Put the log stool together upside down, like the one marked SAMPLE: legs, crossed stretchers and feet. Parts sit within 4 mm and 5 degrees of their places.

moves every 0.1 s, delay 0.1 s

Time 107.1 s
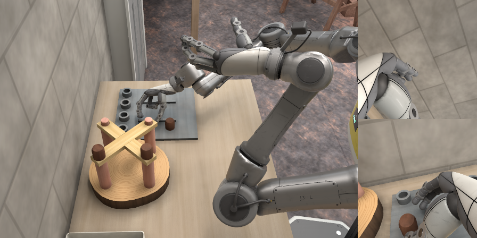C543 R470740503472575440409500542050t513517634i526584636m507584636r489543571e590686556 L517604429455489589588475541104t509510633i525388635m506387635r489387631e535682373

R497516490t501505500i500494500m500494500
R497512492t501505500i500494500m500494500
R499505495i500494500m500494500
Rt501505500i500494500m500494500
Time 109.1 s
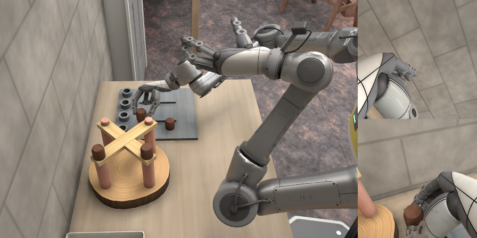C543 R465723494465575444415500553029t515527634i525573635m506572635r489545561e584685552 L517604429455489589588475541104t509510633i525388635m506387635r489387631e535682373

R479451478501510500500t501521494e469481479
R478452477500510500500t501521494e467479475
R477456475500510500500t501520494e466480470
R474464468501510500500t500520494
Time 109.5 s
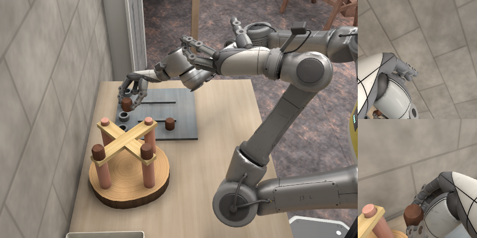C543 R455703484457575450424500565029t515527634i525573635m506572635r489547560e572678543 L517604429455489589588475541104t509510633i525388635m506387635r489387631e535682373

R472473462501510500500t500521495
R475486460501508500500t500521495
R480497464500506501500t500521495
R489506477500504501500t500521494e487501471
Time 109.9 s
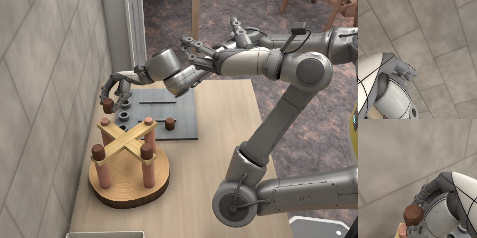C543 R442694467451575456433500575029t515526634i525572635m506572635r489547560e556672520 L516604428455489589588475541104t509510633i525388635m506387635r489387631e535682374

R496510490t500521494
R500506498t500521494
Rt500521494
Rt500521494
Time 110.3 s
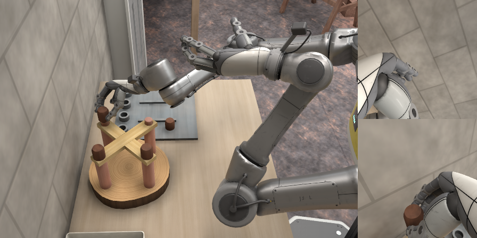C543 R440697464450575457435500576029t515526634i525572635m506572635r489547560e555673517 L517604429455489589588475541104t509510633i525388635m506387635r489387631e535682374

Rt500521494
R501500500t499521494
R501502500t499521494
R501504500501500501500t499521494
R501506500t499521494
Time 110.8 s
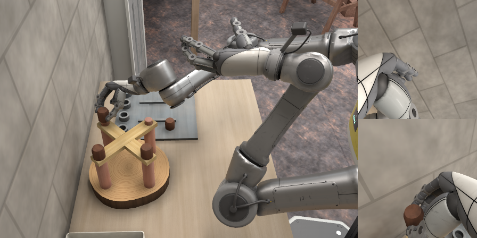C543 R440698464450575457435499576029t515526634i525572635m506572635r489547560e555673517 L517604429455489589588475541104t509510633i525388635m506387635r489387631e535682374

R502508500t499521494
R502509499t499521494
R501508499t499521494
R501505500t499521494
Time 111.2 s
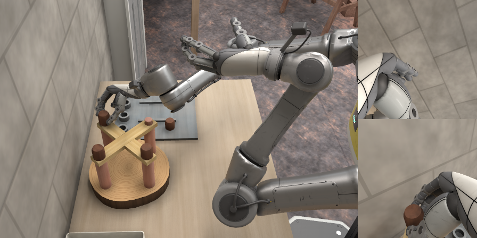C543 R440702464449575458435498576029t515526634i525572635m506572635r489547560e556676517 L517604429455489589588475541104t509510633i525388635m506387635r489387631e535682374

R502503500t499521495i499490498
Rt499521494
R501500499t498521494
Rt498521494
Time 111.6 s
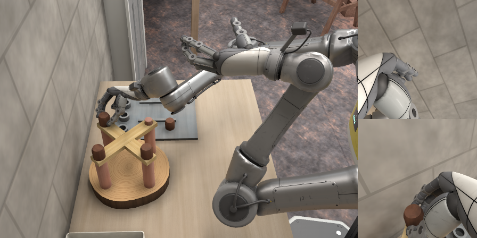C543 R440703464449575458435498576029t515527634i526572636m506572635r489547560e556677517 L517604429455489589588475541104t509510633i525388635m506387635r489387631e535682374

Rt498520494
Rt498515496i499492498m500492497
R501499500t499505499i500497499m500497499
Rt500499500i500501500m500501500
R502499500
R503497501i500501500m500501500
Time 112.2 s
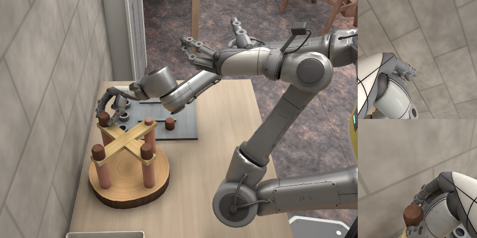C543 R440703464449575458435498576031t514525634i526573636m506573635r489547560e556677517 L517604429455489589588475541104t509510633i525388635m506387635r489387631e535682373

R507491504t500499500i500501500m500501500
R511485508t500497500i500503500m500503500
R513486511500498500500t499494500i499508500m500507500r500499503
R515492513500496499500t499492500i500510500m500510500r500497506e508495520
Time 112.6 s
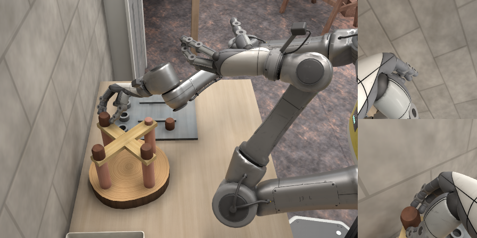C543 R443700466449575458435498576035t514524634i526575636m506575636r489547560e557676520 L516604428455489589588475541104t509510633i525388635m506387635r489387631e535682374

R521501520500491499500r500497507e517497533
R527508528500486500500r500498507
R530511533499482500500t500499500
R530511534499481499500r500500503
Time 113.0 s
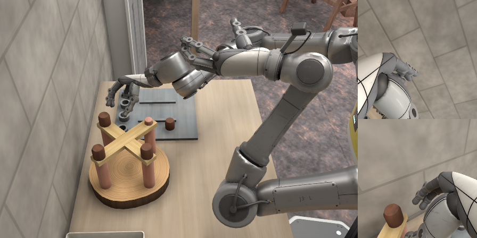C543 R451700475455576452426498567052t513516634i526585636m506585636r489544568e565676534 L517604428455489589588475541104t509510633i525388635m506387635r489387631e535682373

R528512532500481500500r500500502
R525513529500480500500e529485534
R524516528499480499500
R523518527499480499500
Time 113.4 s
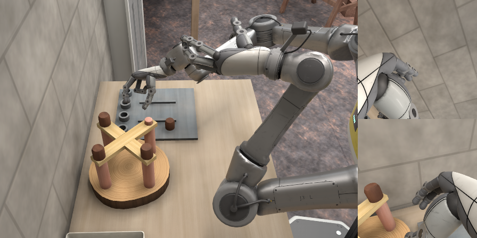C543 R464706488471576441410499543053t513516634i526585636m506585636r489543571e579673552 L517604429455489589588476541104t509510633i525388635m506387635r489387631e535682373

R522522525500480500500
R521524523500481500500
R521527522500482499500
R521528521500482499500
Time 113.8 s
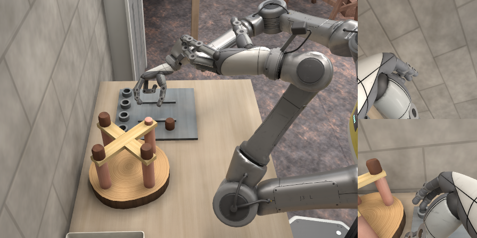C543 R474716499490575435401500515053t513516634i526585636m506585636r489543571e586663561 L517604429455489589588476541104t509510633i525388635m506387635r489387631e535682373

R523531518500481500500
R524532516500481500500
R520528512500485500500
R515521507500490500500
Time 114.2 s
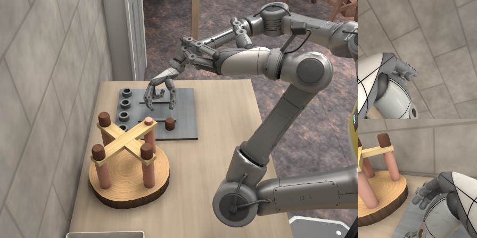C543 R484730508508575434401500488053t513516634i526585636m506585636r489543571e589670561 L517604429455489589588475541104t509510633i525388635m506387635r489387631e535682373

R509511502500494499500
hold
hold
hold
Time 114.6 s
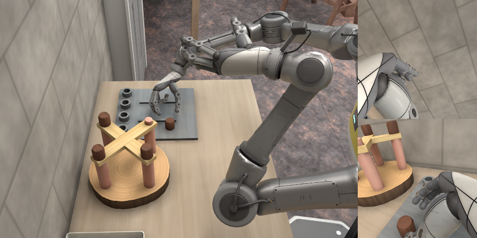C543 R488736510515575435403500478053t513516634i526585636m506585636r489543571e590676560 L517604429455489589588475541104t509510633i525388635m506387635r489387631e535682373

R502505495
R502512491t500502500i500497500m500498500
R503517488t501505500i500494500m500494500
R503517488
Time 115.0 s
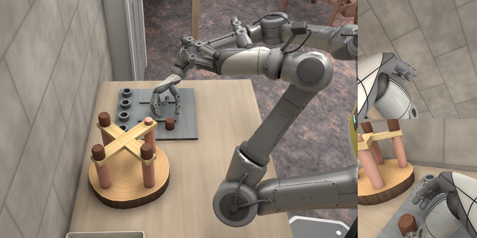C543 R489740508515575435403500477050t513517634i526584636m506584636r489543571e589678558 L517604429455489589588475541104t509510633i525388635m506387635r489387631e535682373

R503515490t501505500i500494500m500494500
R503512491t501504500i500494500m500494500
R502506495t501504500i500494500m500494500
Rt501504500i500493500m500494500
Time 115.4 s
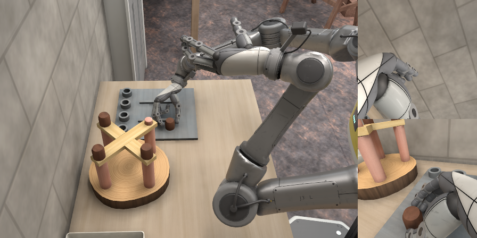C543 R490746504515575435403500477038t514522634i526577636m506577636r489543571e589681557 L517604429455489589588475541104t509510633i525388635m506387635r489387631e535682373

Rt501504500i500493500m500494500
Rt500499500i500496500m500499500
Rt501508498i499496498m500497498r500500499
Rt501516497i498494498m500494497r500500497
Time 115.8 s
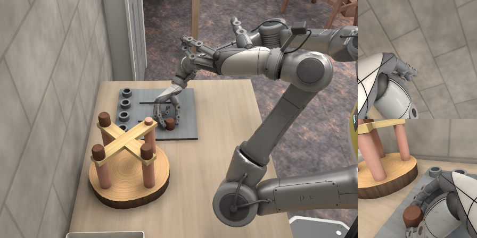C543 R490746504515575435403500478032t514523634i526571636m507572636r489543571e589682557 L517604429455489589588475541104t509510633i525388635m506387635r489387631e535682373

Rt502523494i498491497m500491496
Rt502521495r500500497
Rt501517496m500492497r500500497
Rt501514497i499491498m500493498r500500497
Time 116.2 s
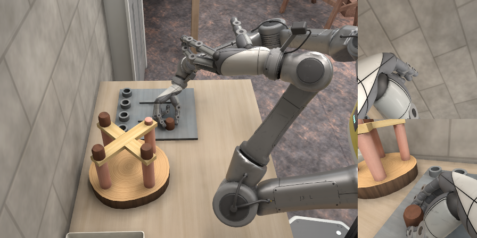C543 R490747504515575435403500478030t515526634i526572636m507572635r489543568e589682557 L517604429455489589588475541104t509510633i525388635m506387635r489387631e535682373

R501497498t501514497r500500497
R501488498500501501500t501514497i499492498r500501497
R501476497500503501500t501514497r500501497
R501463492501506500500t501514497r500501497e502470512
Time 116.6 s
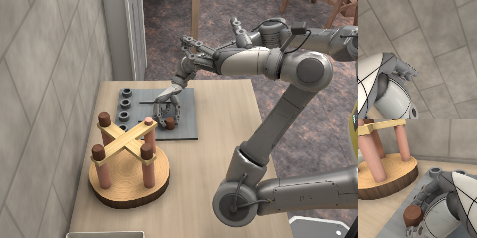C543 R490745504514575435402500478030t514525634i526571636m507572635r489544564e589681558 L517604429455489589588475541104t509510633i525388635m506387635r489387631e535682373

R500453485501510499500t501514497e500458513
R498449481501513500500t501516496i498491497m499492497r500501498e499450511
R498449479500514500500t501518496i498490497m499491497e499456507
R497448477499515500500t501521495i498489497m500490497r500502499e501475504
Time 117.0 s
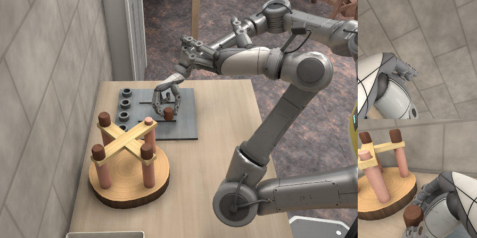C543 R489727499505576435400500492030t514525634i526571636m507572635r489545561e591663564 L517604429455489589588476541104t509510633i525388635m506387635r489387631e535683373

R494450475499515500500t501521495e501496501
R490452473500516500500t501521495
R486455471500516500500t501520495
R483465463500515501500t501520495
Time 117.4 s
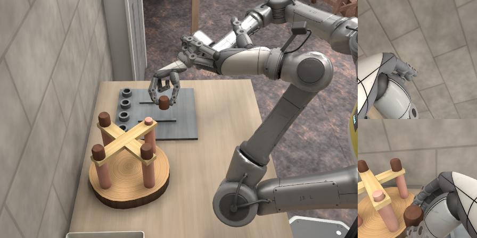C543 R485705489491576436401500515029t514525634i526571636m507571636r489547560e591657564 L517604429455489589588476541104t509510633i525388635m506387635r489387631e535682374

R481476457500514501500t501520495
R483489456500512500500t501520495i499489497
R488499462500509500500t501520495e470513471
R494506476500506501500t501520495
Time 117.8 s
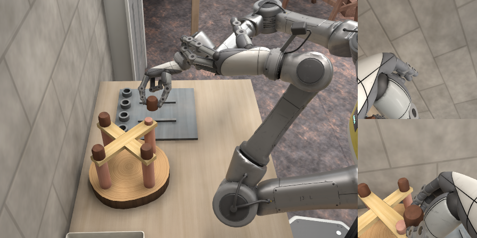C543 R477694472478576439406500535029t514525634i526571636m507571636r489547560e578663554 L517604429455489589588475541104t509510633i525388635m506387635r489387631e535682374

R499509489t501520495
R501507497t501514497i498493498m499493497
Rt501514497
Rt501514497
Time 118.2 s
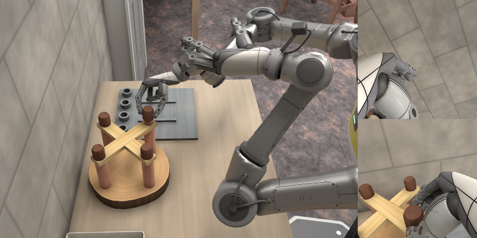C543 R475697465474576441408500540030t514525634i526571636m507571636r489547560e574667549 L517604429455489589588475541104t509510633i525388635m506387635r489387631e535682374

Rt501515497
R501499499t501515497m500494498
R501501499501500499500t501515497
R501503499502500498500t501515497
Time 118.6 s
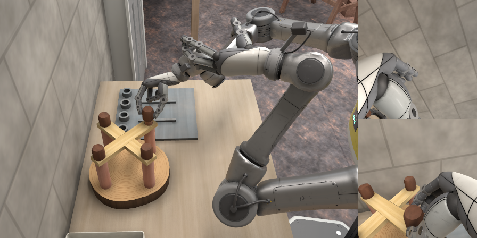C543 R475697465474576441408500540030t514525634i526571635m506571635r489547560e574667549 L517604429455489589588475541104t509510633i525388635m506387635r489387631e535682374

R501506499502500499500t501515497
R501508500t500515497
R501509500t500515497
R501508499t500515497
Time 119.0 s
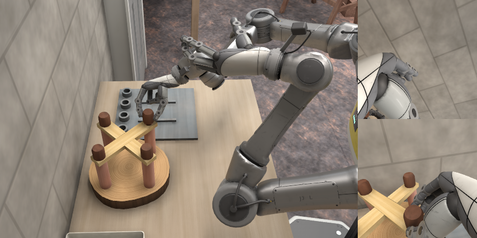C543 R475701466475578442408500540030t514525634i526571635m506571635r489547560e574669549 L517604429455489589588475541104t509510633i525388635m506387635r489387631e535682374

R501506499t500515497
R501503499t500515496
R501501499t500515496
Rt500515497
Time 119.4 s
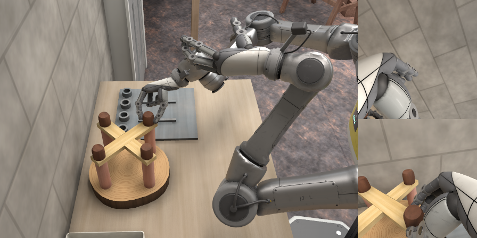C543 R475703466475578442408500540030t514525634i526571635m507571635r489547560e574670548 L517604429455489589588475541104t509510633i525388635m506387635r489387631e535682374

Rt500515497
Rt500517496i499491498m500493498
Rt500514497i499493498m500494498
Rt500505499i500498499m500498499
R501499500t500499500i500501500m500501500
hold
R502497500t500499500i499501500m500501500
R504492504t500499500m500501500
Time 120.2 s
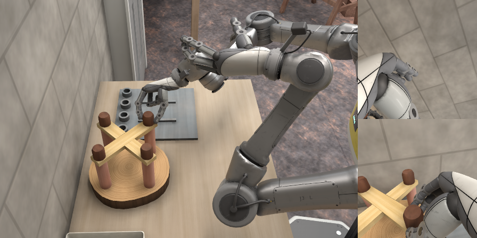C543 R475703466475578442408500540033t514523634i526573636m507573635r489547560e574670548 L517604429455489589588475541104t509510633i525388635m506387635r489387631e535682374

R505486509t500497500i500503500m500503500
R508482514t499494500i500508500m500508500r500499503
R512479517t499492500i500511500m500511500r500499505
R518479524r500499506e518479520
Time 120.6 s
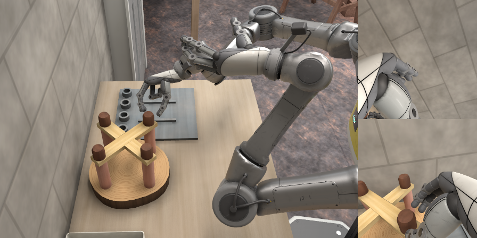C543 R478696472475578442408500540046t513518634i525581636m507580636r489546563e578665554 L517604429455489589588475541104t509510633i525388635m506387635r489387631e535682374

R524479529t500498500r500499506
R527481531r500499505
R526484529t500501500r500498504
R521487523
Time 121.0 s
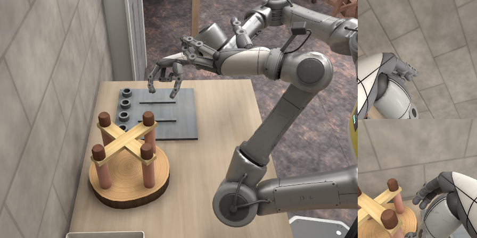C543 R489688485475578442408500540053t513516634i525585636m507585636r489544570e591656565 L517604429455489589588476541104t509510633i525388635m506387635r489387631e535682373

R514490515
R507495507r500500501
hold
hold
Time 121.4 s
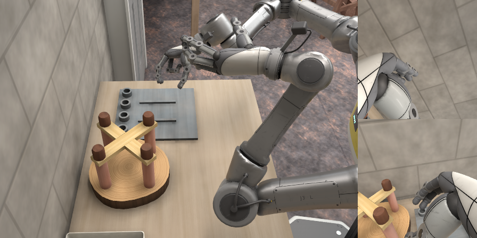C543 R492686490475578442408500540052t513516634i525585636m507585636r489543571e596653568 L517604429455489589588475541104t509510633i525388635m506387635r489387631e535683373

hold
hold
hold
hold
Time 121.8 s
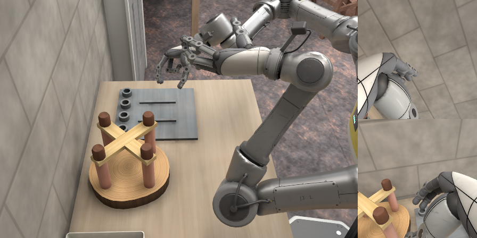C543 R492686490475578442408500540052t513516634i525585636m507585636r489544571e596653568 L517604429455489589588475541104t509510633i525388635m506387635r489387631e535682373

hold
hold
hold
hold
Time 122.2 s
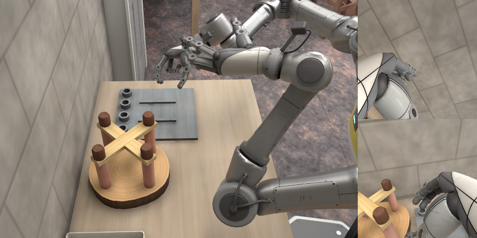C543 R492686490475578442408500540052t513516634i525585636m507585636r489544571e596653568 L517604429455489589588475541104t509510633i525388635m506387635r489387631e535682373

done
